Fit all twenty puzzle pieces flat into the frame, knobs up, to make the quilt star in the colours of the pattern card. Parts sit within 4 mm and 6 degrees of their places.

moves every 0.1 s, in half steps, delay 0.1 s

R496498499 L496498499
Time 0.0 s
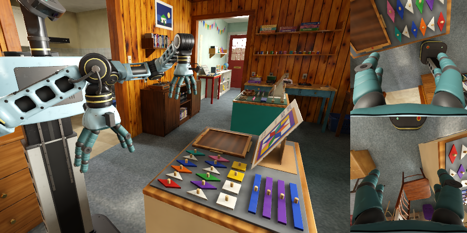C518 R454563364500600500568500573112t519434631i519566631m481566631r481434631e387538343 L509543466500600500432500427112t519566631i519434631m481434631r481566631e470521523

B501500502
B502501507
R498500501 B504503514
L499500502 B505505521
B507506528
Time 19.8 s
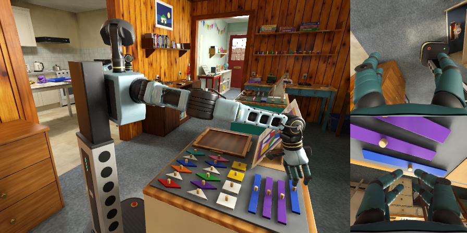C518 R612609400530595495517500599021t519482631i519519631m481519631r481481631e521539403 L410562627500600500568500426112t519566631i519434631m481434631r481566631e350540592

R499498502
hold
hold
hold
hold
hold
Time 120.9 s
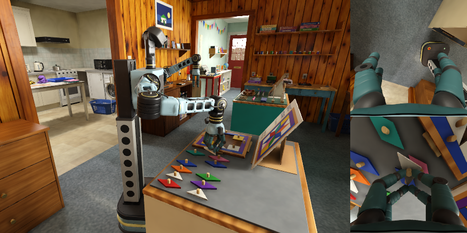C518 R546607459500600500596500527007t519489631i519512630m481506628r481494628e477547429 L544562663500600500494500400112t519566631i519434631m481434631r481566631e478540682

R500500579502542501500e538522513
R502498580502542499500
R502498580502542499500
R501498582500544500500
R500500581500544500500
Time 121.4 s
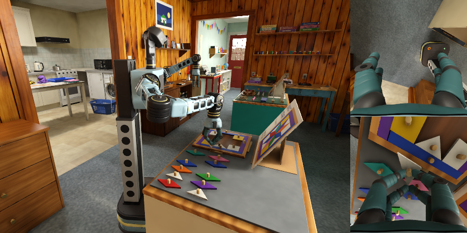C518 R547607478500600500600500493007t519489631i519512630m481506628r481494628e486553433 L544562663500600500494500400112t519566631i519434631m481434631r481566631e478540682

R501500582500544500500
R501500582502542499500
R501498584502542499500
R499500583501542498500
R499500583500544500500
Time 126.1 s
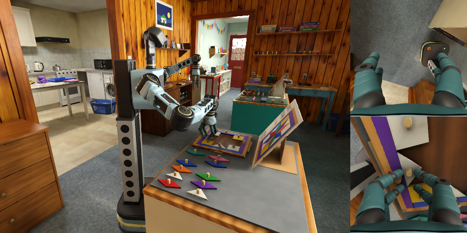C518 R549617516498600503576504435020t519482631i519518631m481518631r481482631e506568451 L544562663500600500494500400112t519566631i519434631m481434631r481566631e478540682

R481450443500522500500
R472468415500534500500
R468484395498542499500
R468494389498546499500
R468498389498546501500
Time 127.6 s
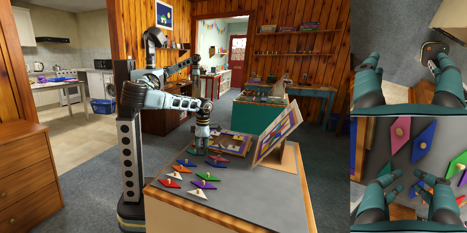C518 R530609450501600502489502401020t519482631i519518631m481518631r481481631e458532428 L544562663500600500494500400112t519566631i519434631m481434631r481566631e478540682

R473500392498546499500
R475500393498546499500
R475500393498546501500
R475500393499546502500
R477500393498544501500
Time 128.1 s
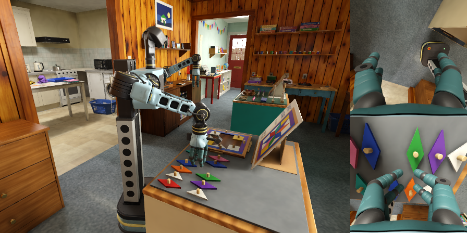C518 R524609425501600501454501411020t519482631i519518631m481518631r481481631e451527429 L544562663500600500494500400112t519566631i519434631m481434631r481566631e478540682

R476500395498544501500
R478502402498540501500
R481508420498534501500
R486510440498526499500
R492508464498516499500
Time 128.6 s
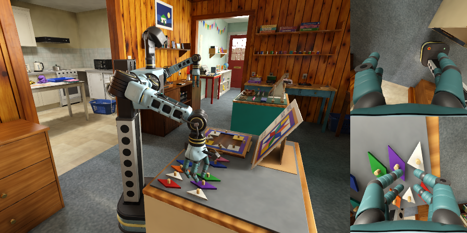C518 R519610404500600501428501430020t519482631i519518631m481518631r481481631e452528429 L544562663500600500494500400112t519566631i519434631m481434631r481566631e478540682

hold
hold
hold
hold
hold
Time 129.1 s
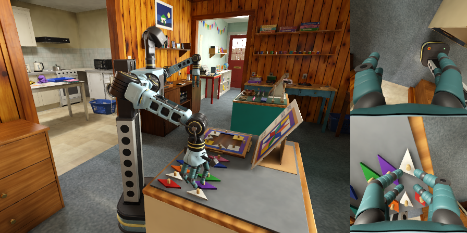C518 R518611400500600500425500434020t519482631i519518631m481518631r481481631e453528429 L544562663500600500494500400112t519566631i519434631m481434631r481566631e478540682

R499500502
R499500504
hold
hold
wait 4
R498516499
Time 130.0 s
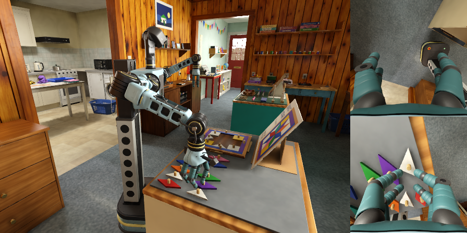C518 R518611401500600500425500434020t519482631i519518631m481518631r481481631e452528429 L544562663500600500494500400112t519566631i519434631m481434631r481566631e478540682

R498532499t500504500i500496500m500496500r500505500
R498540499
R498534499t500504500
R498520501t500504500i500496500m500496500r500505500
Rt500502500i500499500m500498500r500501500
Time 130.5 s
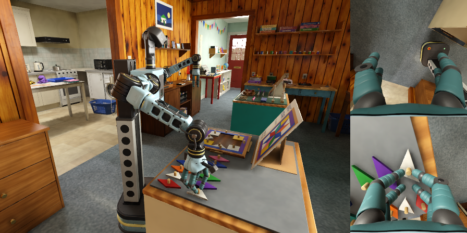C518 R518618401500600501425500434011t519486631i519514631m481514631r481486631e455531428 L544562663500600500494500400112t519566631i519434631m481434631r481566631e478540682

R498500501t500503499i500495499m500495499r500505498
Rt500505498i500491497m500491497r500509497
Rt500507497i500488495m500489495r500512495
R500500500t500507497
Rt500508497i500489495m500493497r500507497
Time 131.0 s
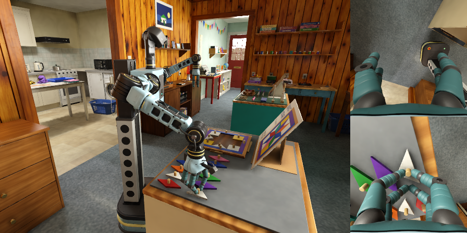C518 R518618401500600500425500434007t519488630i519511630m481507628r481494628e455531428 L544562663500600500494500400112t519566631i519434631m481434631r481566631e478540682

R498496501
R499474504500498500500
R502452509500492500500
R509444527500480500500
R516450544500466500500
R521466556500458500500
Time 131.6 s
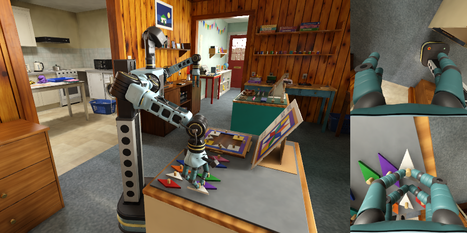C518 R519611404500600500431500428007t519488630i519512630m481506628r481494628e452528429 L544562663500600500494500400112t519566631i519434631m481434631r481566631e478540682

R524480561500456500500
R524490561500454500500
R524494561502454501500
R525496559502454501500
R525498559502456501500
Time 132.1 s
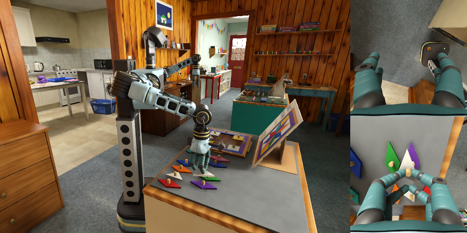C518 R525607417500600500461500408007t519488630i519512630m481506628r481494628e454529429 L544562663500600500494500400112t519566631i519434631m481434631r481566631e478540682

R525498559500456500500
R527500560501454498500
R527500560501454498500
R527500560501454498500
R527498560500454500500
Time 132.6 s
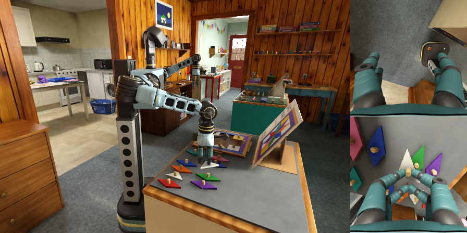C518 R532607431500600500496500400007t519488630i519512630m481506628r481494628e458533428 L544562663500600500494500400112t519566631i519434631m481434631r481566631e478540682

R529498558502456501500
R529500558502456501500
R531500559501456498500
R531500559501454498500
R530498561501454498500
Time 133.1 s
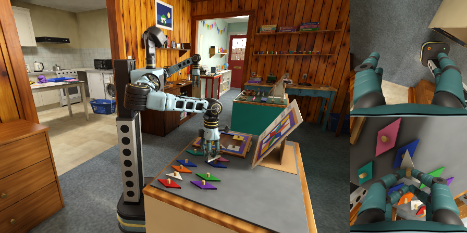C518 R539607444500600500532500405007t519488630i519512630m481506628r481494628e466541428 L544562663500600500494500400112t519566631i519434631m481434631r481566631e478540682

R530498561500454500500
R530498561500454500500
R531498559500456500500
R532498561501456498500e550530514
R532500561501454498500
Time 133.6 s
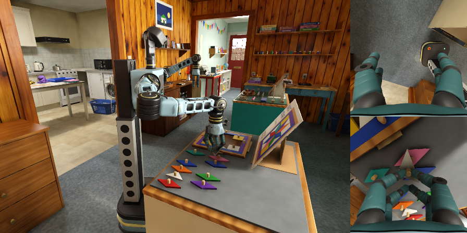C518 R547607458500600500563500423007t519488630i519512630m481506628r481494628e477550430 L544562663500600500494500400112t519566631i519434631m481434631r481566631e478540682

R532500561500454500500
R532500561500454500500
R534498562500456500500
R534498562501456498500
R534498564502456499500
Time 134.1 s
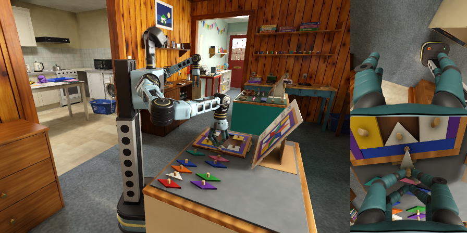C518 R556607472500600500587500450007t519488630i519512630m481506628r481494628e490556435 L544562663500600500494500400112t519566631i519434631m481434631r481566631e478540682

R534498564501454498500
R534500564501454498500
R534500564500454500500
R534498564500454500500
R536498564501454498500
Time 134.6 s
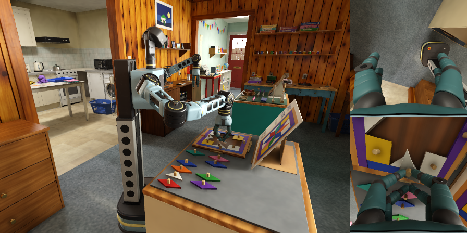C518 R564607487500600500599500485007t519488630i519512630m481506628r481494628e503560444 L544562663500600500494500400112t519566631i519434631m481434631r481566631e478540682

R533498566501454498500
R535498566501456498500
R533500568501456498500
R535498566501456498500
R533498568501454498500
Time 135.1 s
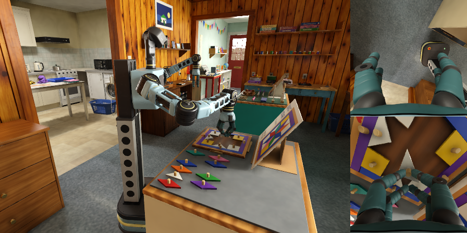C518 R573607502500600500598500521007t519488630i519512630m481506628r481494628e514562456 L544562663500600500494500400112t519566631i519434631m481434631r481566631e478540682

R534498568501454498500
R533500568501454498500
R533502568501454498500
R533504566501456498500
R526510555501464498500
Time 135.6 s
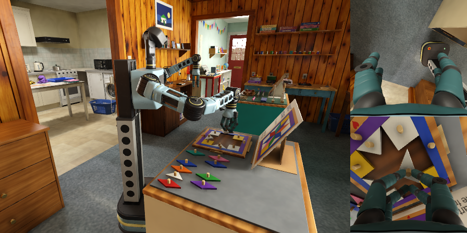C518 R581607518500600500584500555007t519488630i519512630m481506628r481494628e523560471 L544562663500600500494500400112t519566631i519434631m481434631r481566631e478540682

R517516540501474498500
R508514521501486498500
R502508507501494498500
hold
hold
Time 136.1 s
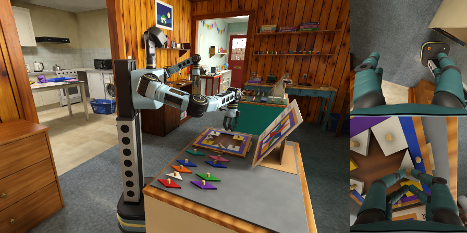C518 R585610525500600500574500567007t519488630i519512630m481506628r481494628e526560477 L544562663500600500494500400112t519566631i519434631m481434631r481566631e478540682

R499498498
hold
hold
Re502492501
R497498495
hold
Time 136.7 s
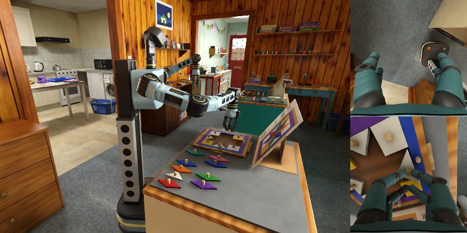C518 R585610525500600500574500567007t519488630i519512630m481506628r481494628e526559476 L544562663500600500494500400112t519566631i519434631m481434631r481566631e478540682

hold
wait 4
R498516499
R498532499502502499500
R496536499
R499528498
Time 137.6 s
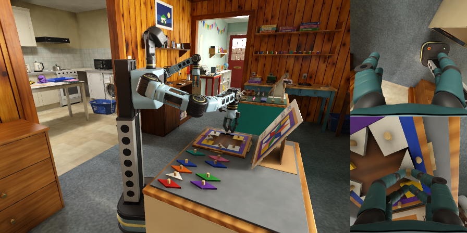C518 R585613525500600501574499567007t519488630i519512630m481506628r481494628e525561476 L544562663500600500494500400112t519566631i519434631m481434631r481566631e478540682

R498518499501502498500
R499510502
R499504502
R499502502
hold
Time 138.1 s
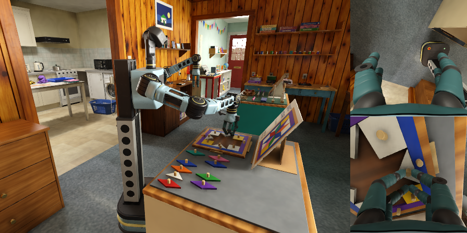C518 R585617525501600501575498566007t519488630i519512630m481506628r481494628e525562477 L544562663500600500494500400112t519566631i519434631m481434631r481566631e478540682

R498500499t500505498i500491496m500496498r500505498
Rt500502499i500497499m500498499r500502499
Rt500499500i500501500m500501500r500499500
Rt500497500i500503500m500503500r500497500
Rt500496500i500505500m500504500r500495500
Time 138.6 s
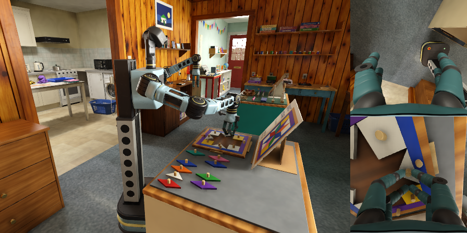C518 R585617525501600501575498566011t519486630i519513630m481508629r481493629e525562477 L544562663500600500494500400112t519566631i519434631m481434631r481566631e478540682

R499500498r500496500
Rm500505501r500494501
Rt500498501m500506502r500494502
Ri500501501m500506502r500494502
Ri500501501
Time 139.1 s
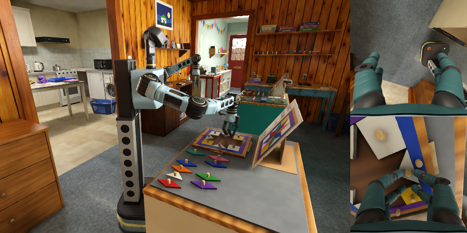C518 R585617525501600501575498566019t519482631i519517630m481515630r481485630e525562477 L544562663500600500494500400112t519566631i519434631m481434631r481566631e478540682

Rm500503501r500497501
Ri500501500
Rr500498500
Rm500501500
R497494497m500501500r500499500
R492474491
R485454481
R465452455500498500500
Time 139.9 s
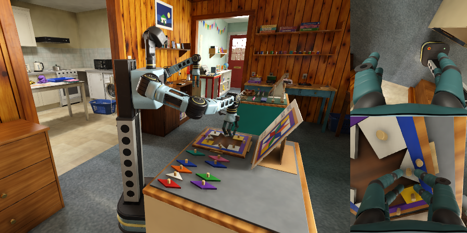C518 R585615525501600501575498566020t519482631i519518631m481518631r481482631e524561475 L544562663500600500494500400112t519566631i519434631m481434631r481566631e478540682

R442466425
R428482404
R422492396499498502500
R420498396e429492400
R420500396499496504500
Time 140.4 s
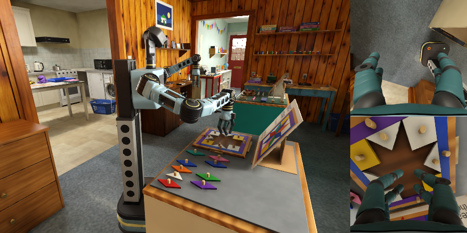C518 R571608507503600501574497567020t519482631i519518631m481518631r481482631e511561453 L544562663500600500494500400112t519566631i519434631m481434631r481566631e478540682

R420500396
R420500396
R420500394499498502500
R420502396499496502500
R420502396
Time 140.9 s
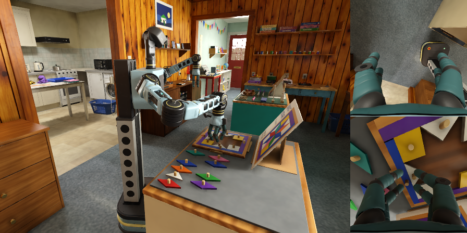C518 R553608484502600501573498569020t519482631i519518631m481518631r481482631e489555434 L544562663500600500494500400112t519566631i519434631m481434631r481566631e478540682

R420502396499498504500
R420500396499498504500
R420500396
R420500396499498502500
R420500396499498502500
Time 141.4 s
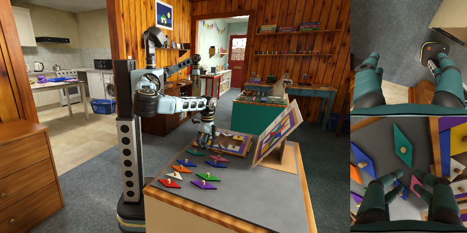C518 R535609461501600501571499570020t519482631i519518631m481518631r481482631e463539427 L544562663500600500494500400112t519566631i519434631m481434631r481566631e478540682

R422498396499496502500e407430511
R422498396e412440518
R421498398499498502500
R422500401499498502500
R428502409
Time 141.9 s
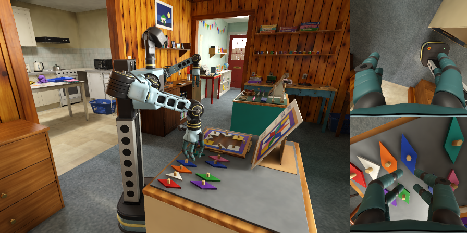C518 R516609437501600501570499572020t519482631i519518631m481518631r481482631e444524432 L544562663500600500494500400112t519566631i519434631m481434631r481566631e478540682

R438504418
R450508434
R462510452498498501500
R477508472
hold
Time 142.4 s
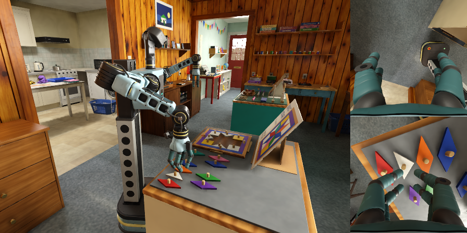C518 R504610422500600501569499573020t519482631i519518631m481518631r481482631e437520435 L544562663500600500494500400112t519566631i519434631m481434631r481566631e478540682

hold
hold
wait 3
R499500502
hold
hold
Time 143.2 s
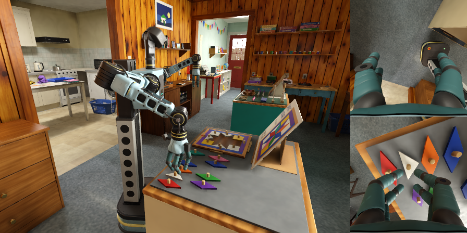C518 R503611421500600500569500573020t519482631i519518631m481518631r481482631e437520435 L544562663500600500494500400112t519566631i519434631m481434631r481566631e478540682

hold
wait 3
R498518499
R498534499t500505500i500495500m500495500r500505500
R498542499
R498536499t500505500i500495500
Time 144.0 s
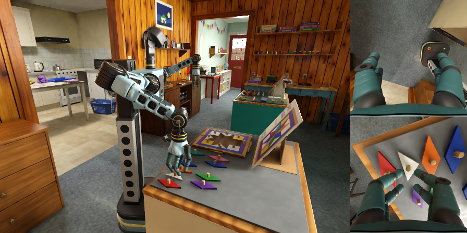C518 R504615421500600500569500573016t519484631i519517631m481516631r481483631e439521434 L544562663500600500494500400112t519566631i519434631m481434631r481566631e478540682

R498522501501500498500t500502500
Rt500504498i500495498m500495498r500505498
Rt500507497i500490496m500490496r500510496
Rt500509497i500487495m500488495r500512495
hold
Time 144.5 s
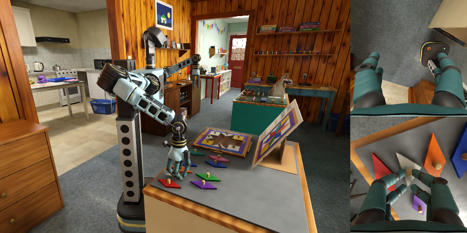C518 R503619421500600500569499573008t519489630i519513630m481508629r481492629e440522434 L544562663500600500494500400112t519566631i519434631m481434631r481566631e478540682

hold
R498500499t500507497
R498496499
R501476502
R508454509500496500500
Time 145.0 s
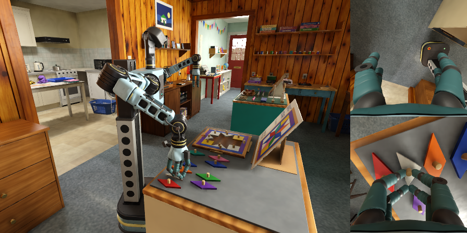C518 R503618421500600500569499573007t519489630i519512631m481506628r481494628e440522434 L544562663500600500494500400112t519566631i519434631m481434631r481566631e478540682

R531442530500484500500
R556446551500472500500
R576462568500462500500
R586480577500458500500
R589492580502456501500
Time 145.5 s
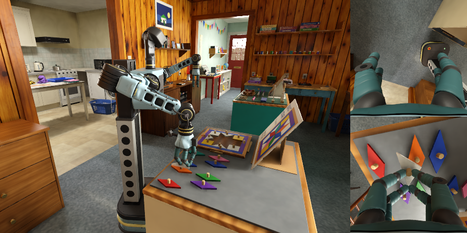C518 R514607430500600500554500584007t519489630i519512631m481506628r481494628e445525431 L544562663500600500494500400112t519566631i519434631m481434631r481566631e478540682

R591496582500456500500
R589498582501456498500
R589498582501456498500
R586500583501456498500
R586500583501456498500
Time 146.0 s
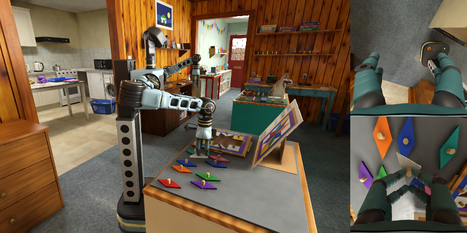C518 R536607449500600500522500598007t519489630i519512631m481506628r481494628e466541427 L544562663500600500494500400112t519566631i519434631m481434631r481566631e478540682

R586500583501456498500e602562521
R586498583501456498500
R585498581499456498500
R584498583499456498500
R583500582501456498500
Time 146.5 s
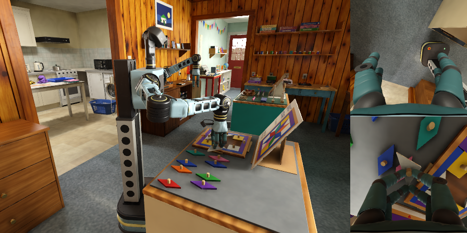C518 R557607467500600500487500599007t519489630i519512631m481506628r481494628e490554435 L544562663500600500494500400112t519566631i519434631m481434631r481566631e478540682

R583500582501456498500
R583500580499456498500
R583498580499456498500
R581498580499456498500
R579500579501456498500
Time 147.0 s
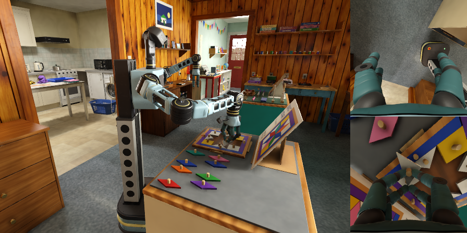C518 R577607486499600500453499588007t519489630i519512631m481506628r481494628e512558451 L544562663500600500494500400112t519566631i519434631m481434631r481566631e478540682

R576502574501458498500
R570504568501462496500
R552512550499470496500
R535518531499480496500
R517516513
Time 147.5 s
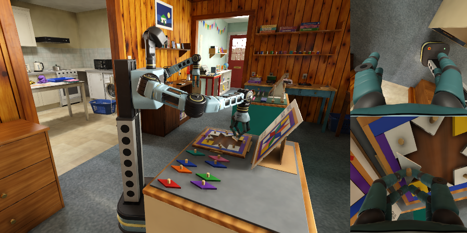C518 R593608501499600500429499571007t519489630i519512631m481506628r481494628e524556470 L544562663500600500494500400112t519566631i519434631m481434631r481566631e478540682

R506508502
hold
hold
R499500498
R499500498i500487495
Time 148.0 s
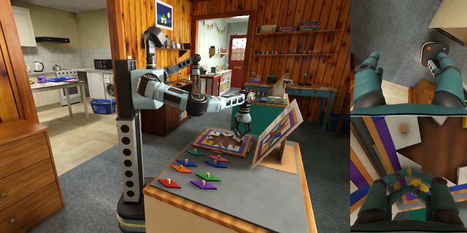C518 R594610502500600500428500569007t519489630i519512631m481506628r481494628e524557471 L544562663500600500494500400112t519566631i519434631m481434631r481566631e478540682

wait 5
R497498497
R497498495
hold
hold
hold
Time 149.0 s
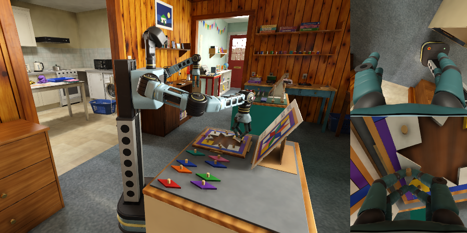C518 R594610502500600500428500569007t519489630i519512631m481506628r481494628e524557470 L544562663500600500494500400112t519566631i519434631m481434631r481566631e478540682

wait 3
R496516499500496500500
R496532501499494502500
R498536501
R498528499500498500500
R501516498
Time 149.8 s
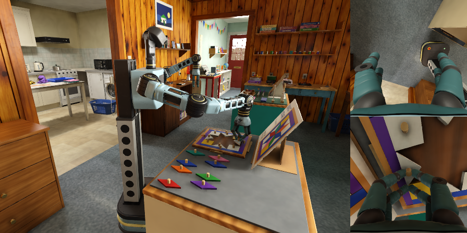C518 R594615502499600500426499567007t519489630i519512631m481506628r481494628e524559472 L544562663500600500494500400112t519566631i519434631m481434631r481566631e478540682

R501510496
hold
R501504498
hold
R499502498t500505498i500490496m500496498r500504498
